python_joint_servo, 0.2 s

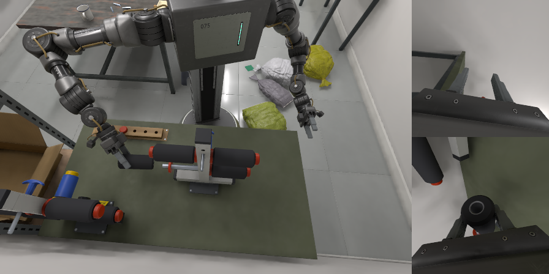R joints 102 95 -121 123 -23 -8 8, 471 -455 158, 70 33 -63, -67 0 -75, 57. L joints -20 42 -15 102 19 20 -58, 480 385 57, 95 -28 14, -16 -5 99, 52. Torso joints 736. Base. Camera 794 -220 884, -44 11 -89, 23 97 0
right.servo_j([1.780, 1.663, -2.110, 2.141, -0.400, -0.138, 0.145])
right.gripper.move(0.057)
left.servo_j([-0.341, 0.726, -0.262, 1.780, 0.333, 0.351, -1.019])
left.gripper.move(0.052)
torso.move(0.736)
base.move(0.000, 0.000, 0.000)

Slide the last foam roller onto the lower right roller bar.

right.servo_j([1.768, 1.602, -2.112, 2.126, -0.376, -0.118, 0.374])
right.gripper.move(0.047)
left.servo_j([-0.342, 0.726, -0.261, 1.781, 0.333, 0.352, -1.019])
base.move(0.000, 0.000, -0.001)
